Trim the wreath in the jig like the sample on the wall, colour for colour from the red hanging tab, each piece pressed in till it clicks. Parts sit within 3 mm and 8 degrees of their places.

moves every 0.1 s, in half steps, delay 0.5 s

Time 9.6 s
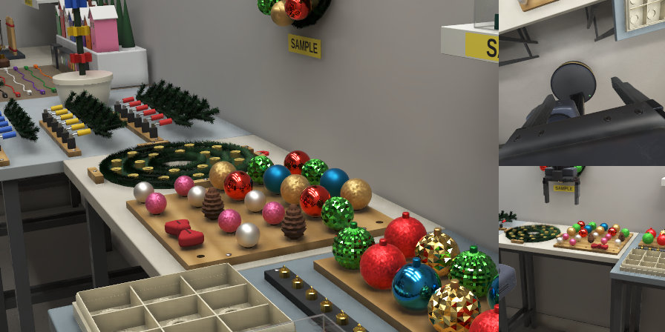C515 R404538525500600500544500410110e325454542

hold
B503500500
B512499499
B524498498
B535497497
B544497497
B552496496
B559495495
B563495495
B564495495
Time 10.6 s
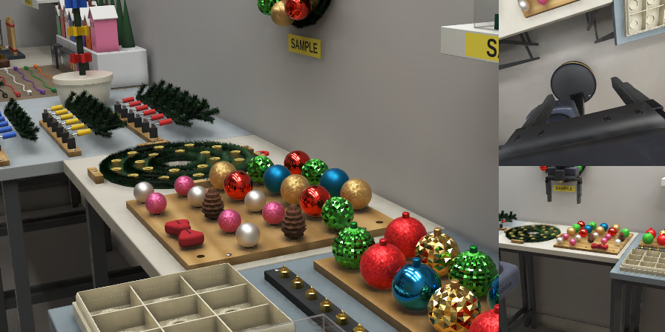C515 R411538528501600500543500410110e330454544

B563495495
B560496495
B555496496
B548496497
B539497497
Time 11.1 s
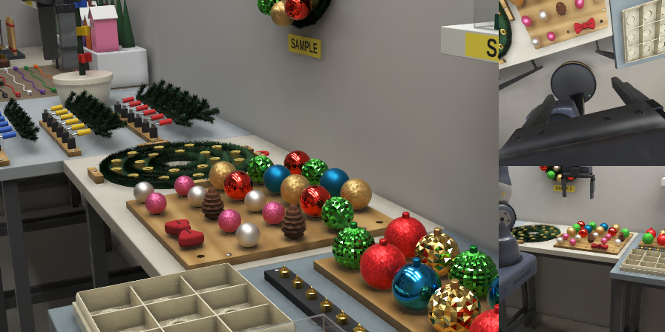C515 R440538537500600500542500409110e357454554

B530498497
B519499498
B508499500
hold
hold
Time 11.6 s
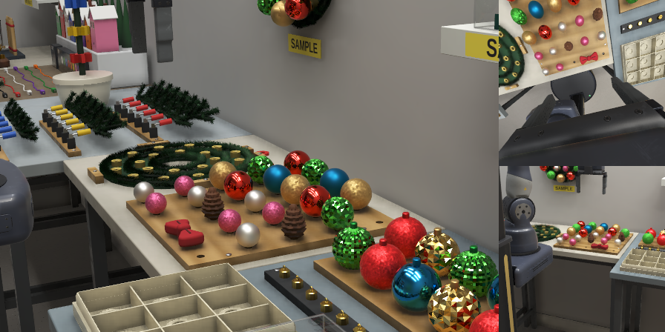C515 R470538547500600500540500408110e391454566

hold
hold
R499518496502500498488
R500540490501500496500
R500562484501500496500
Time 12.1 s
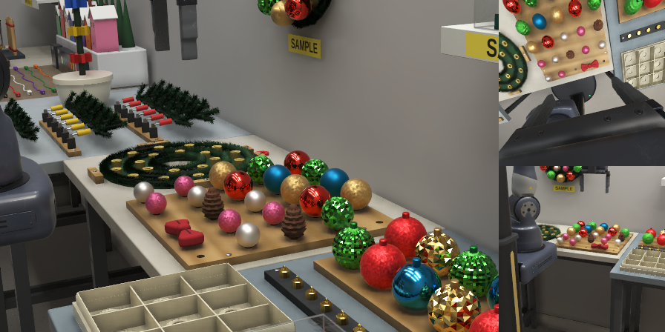C515 R475538548500600500540500408110e396454568

R501580480503500495500
R501592480503502495500
R501594480501502494500
R499596480501500494500
R499596482501500494500
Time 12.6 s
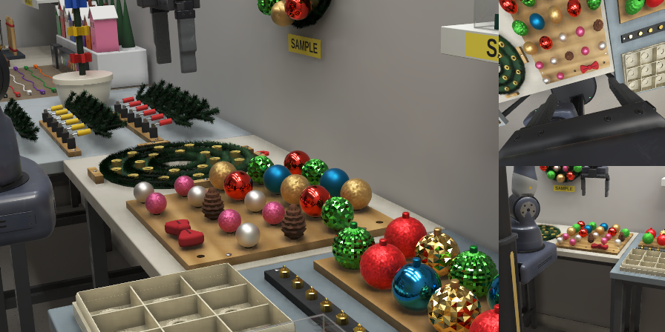C515 R475544547502600501540499408098e397454568

R500590486501500494500
R500582488503500495500
R501564492503500495500
R499548496
R498524498
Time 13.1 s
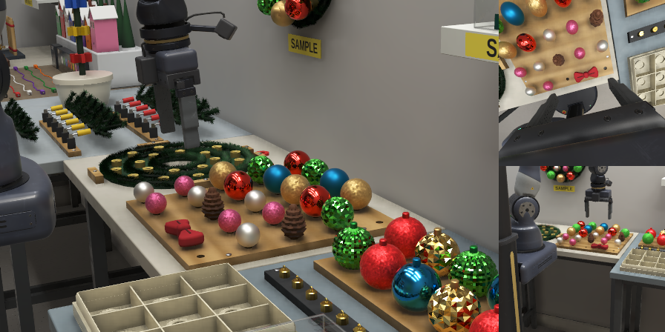C515 R475573541508600503539500408098e412457561

hold
hold
hold
hold
R498532502
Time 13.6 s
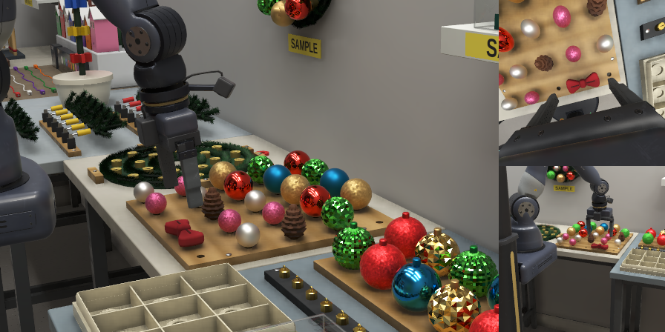C515 R475589539511599505539500408098e423461555

R498562502500502498500
R498562500
R498546500
R500530500
R500518500
hold
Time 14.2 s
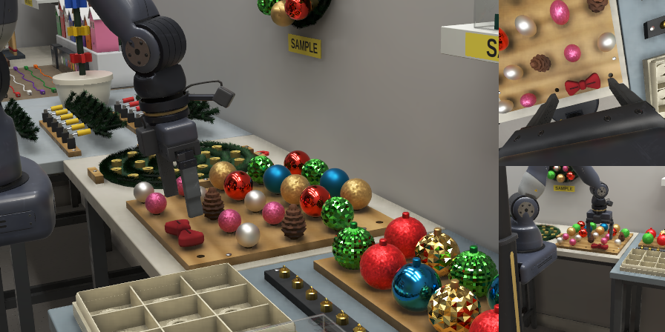C515 R475595539511599505539500408098e428464553

hold
R498500500500500500482
hold
R500498500
R500498500
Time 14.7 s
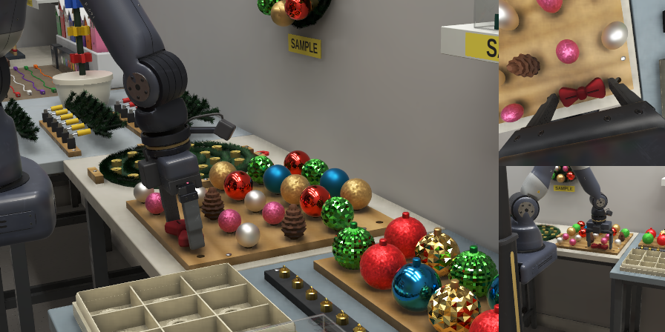C515 R475603539511599504538500408098e435468551

hold
hold
R500496500
R500480500
R500460502
R500440512
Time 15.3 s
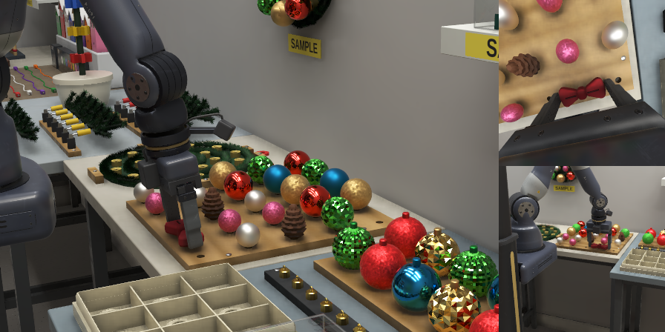C515 R474603539511599504538500408083e435468551

R502428528
R507440558
R510460583
R512478595
R513486597
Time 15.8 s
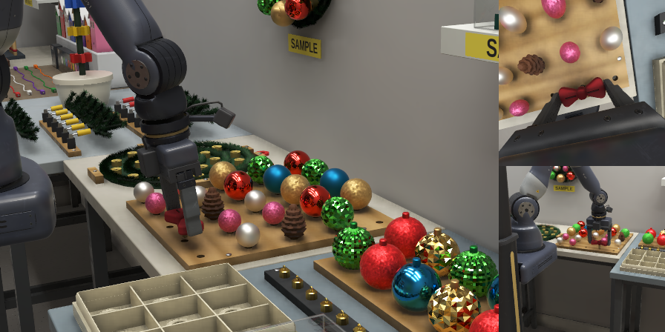C515 R475595540512599504538500408083e428464554

R513494599
R513498601
R513500601
R513500599
R513500601
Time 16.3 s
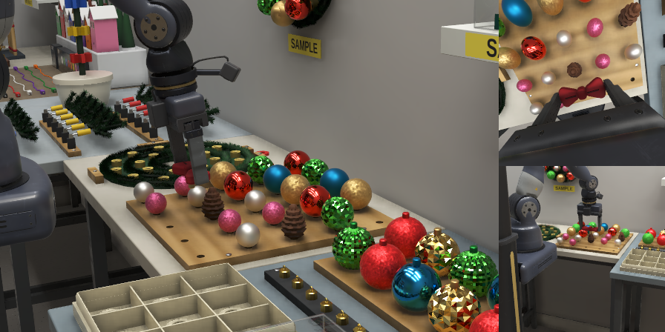C515 R477585559512599504538499408083e420459564

R513500599
R513500599
R513500599
R513500599
R513500601
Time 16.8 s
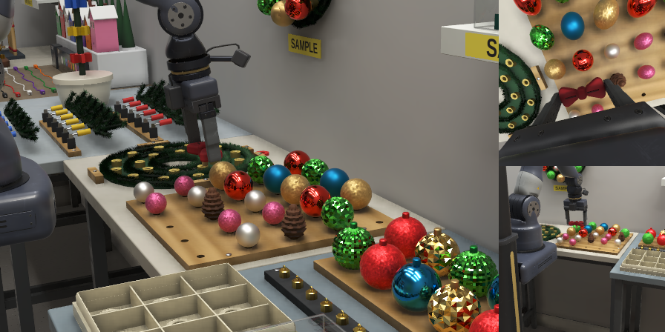C515 R481584590512599504538499408083e422460576

R513500599500500500500
R513500597
R513500599
R513500599
R513504597
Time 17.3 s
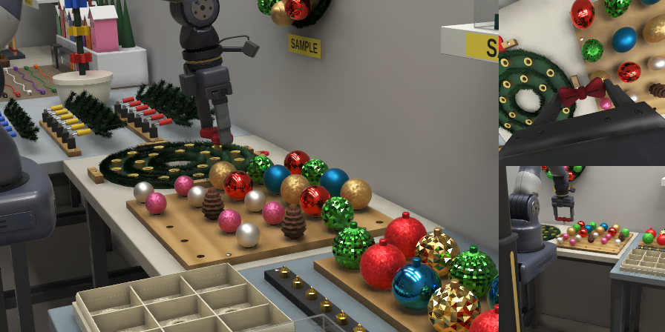C515 R485584618512599504538500408083e427464589

R512506595
R512512591
R510518581
R507524560
R505524534
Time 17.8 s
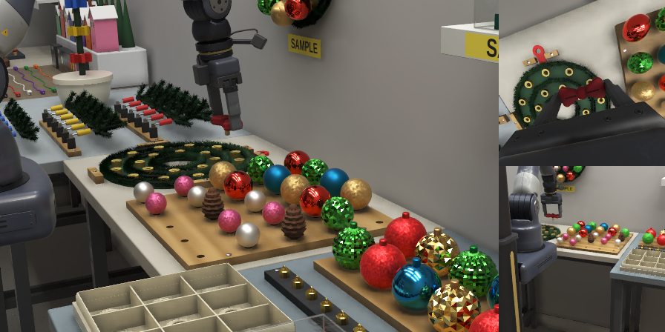C515 R489585646511599504538499408083e432471603

R502514516
hold
hold
hold
hold
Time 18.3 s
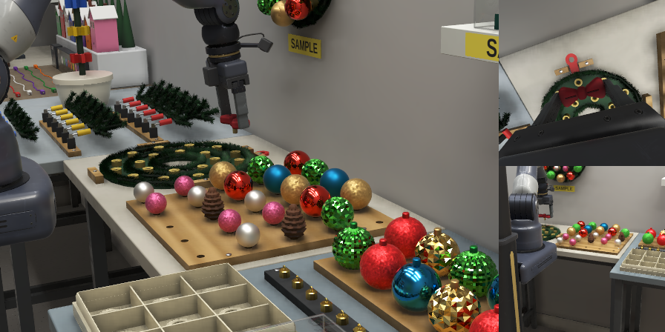C515 R491591665511599504538499408083e436481615

R499498496
R499498494
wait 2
R498496498
hold
R498500498
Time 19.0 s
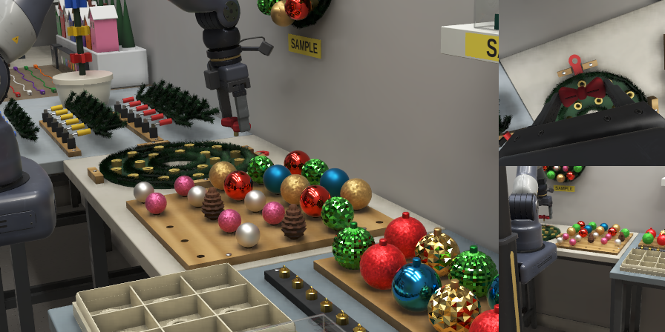C515 R492591665511599504538500408083e436481615

R496518501
R492534503502498500500
R494536503
R498532500
R500528498
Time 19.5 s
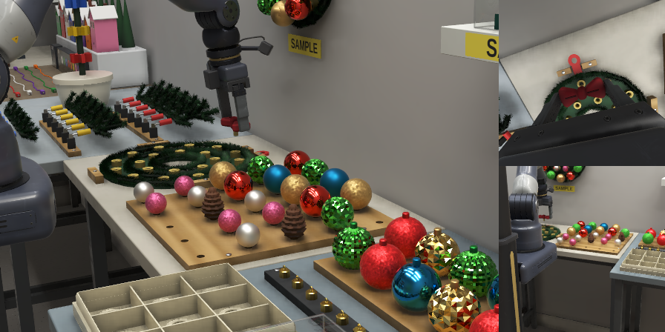C515 R491591665511599504538500408083e436481615

R497526496
R500514498
hold
R500494498
R498484498
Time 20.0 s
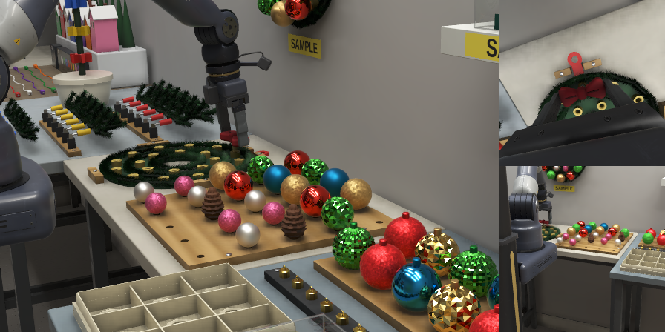C515 R491600666511599505539500408083e438485618

R498484498
hold
hold
R500500498
R500504498500500500508
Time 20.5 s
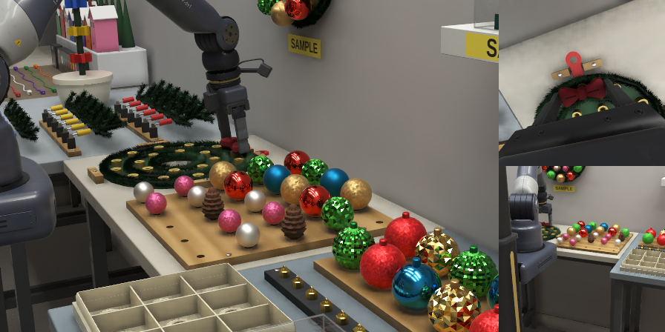C515 R491601666512599505539500408083e439486618

hold
hold
hold
R498496498
R498478498
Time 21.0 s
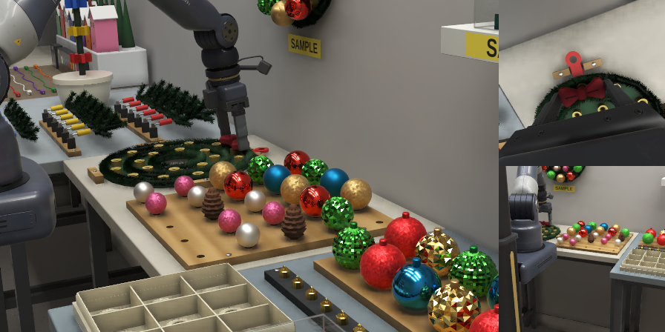C515 R491601666512599505539500408083e439486618

R499458492
R498442472500494502500
R496438444498488502500
R496450420498484500500
R493468402498480500460
R492482394500478502460
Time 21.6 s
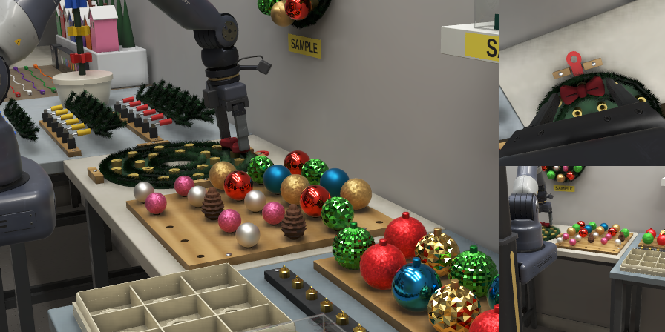C515 R490599666512599505539500408091e438485618

R494488392500478502461
R494494394498478500500
R492498394498478500500
R492500392498478500500
R492498392498478500500
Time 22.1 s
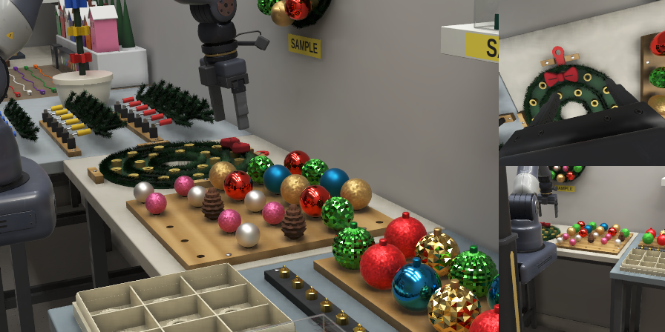C515 R490586650510599505550500413086e433473605

R492498394496478503500
R494500394496478503500
R494500394498478500500
R492500394498478500500
R492500392498478500500
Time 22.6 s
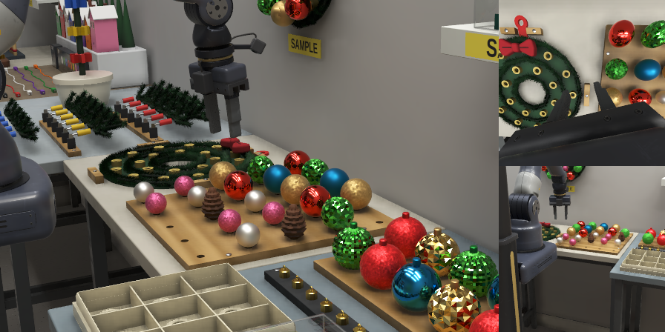C515 R487585617508599507569500427047e429465587

R494502394498478502500
R493506400496478503500
R495508410496478501500
R495510428498482500500
R497512452498486500500
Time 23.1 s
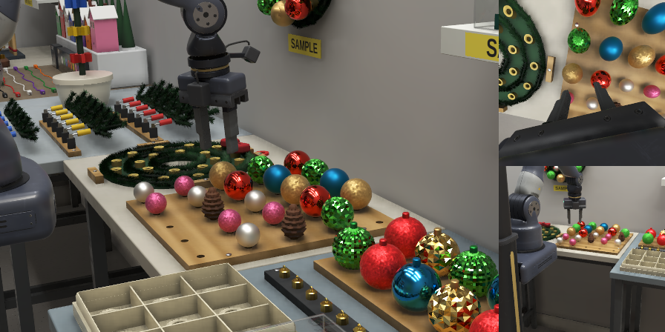C515 R486585588506600507583499444047e427462574

R498510476498492500500
hold
hold
R500498500
hold
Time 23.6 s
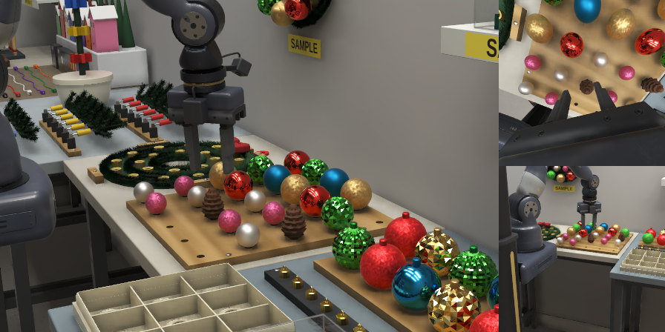C515 R484587564503600507592500460047e429463565

hold
hold
R500500502
hold
hold
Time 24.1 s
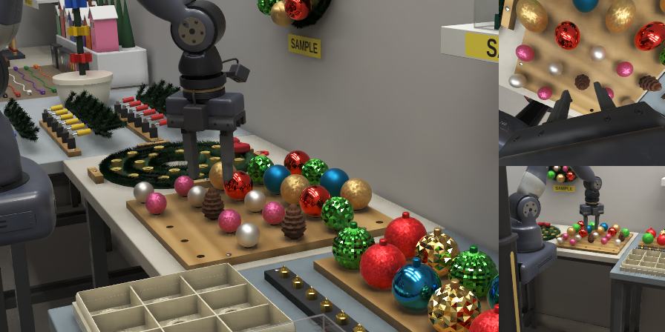C515 R484588562503600506593500462047e430463565

hold
R498528500
R498554500
R500556500
R500544500
R498528498
R498516498
hold
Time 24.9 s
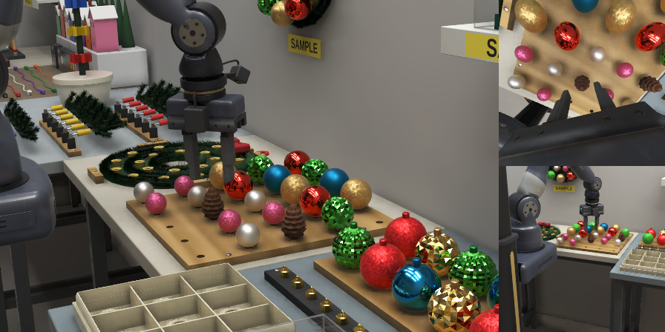C515 R484590562503600506593500462047e432464565

hold
R500500500500500500484
hold
hold
R498498500
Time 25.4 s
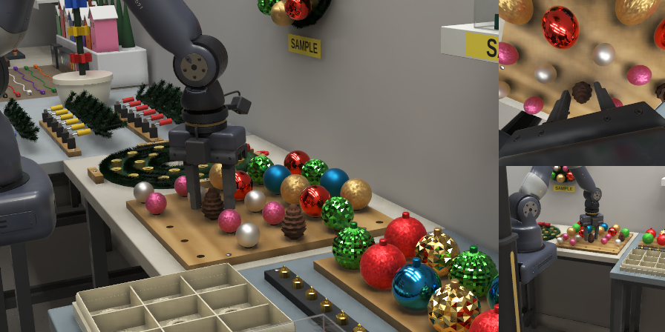C515 R484601562503600506593500462047e440469564

R498494500
R498478500
R500458502
R501440520
R504430542
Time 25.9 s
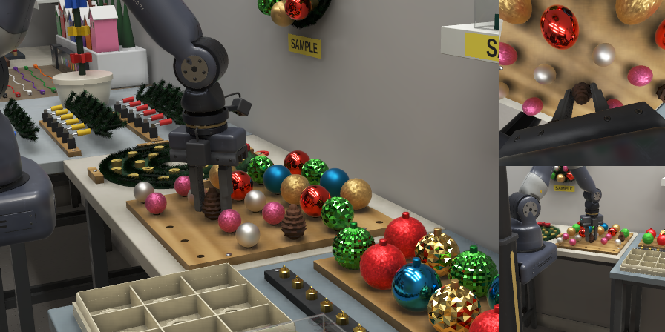C515 R484601562503600506593500462034e440469564

R506440570
R509458590
R509476600
R509486602
R510494606
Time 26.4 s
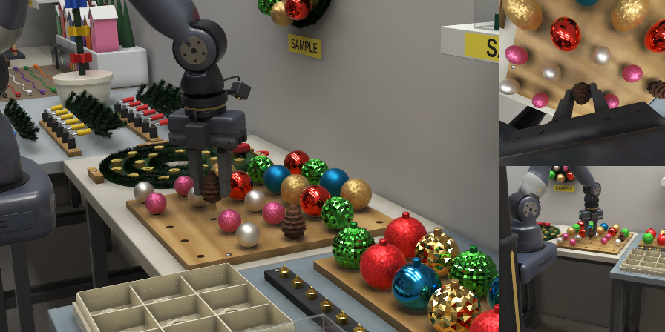C515 R484593564503600506593500462034e434465566

R510498606
R510500606
R510500604
R510500604
R510500604
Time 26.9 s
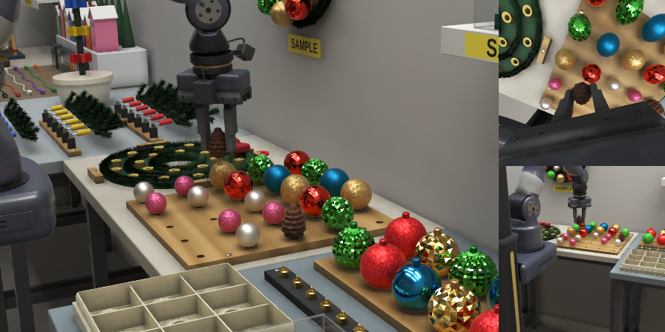C515 R487582591503600505593499462034e428463578

R510504604
R511508601
R508512596
R507516584
R505522562
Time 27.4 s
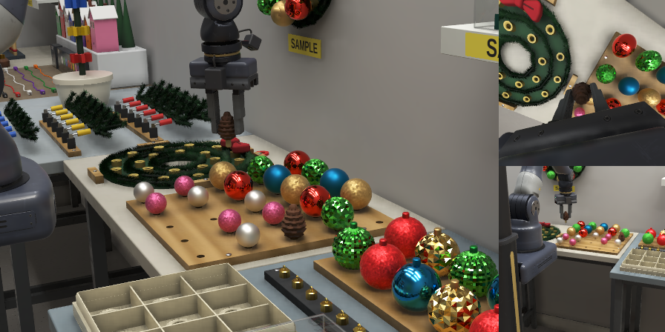C515 R490582621503600506593500462034e432467591

R503526536
R502516516
R500504502
hold
hold
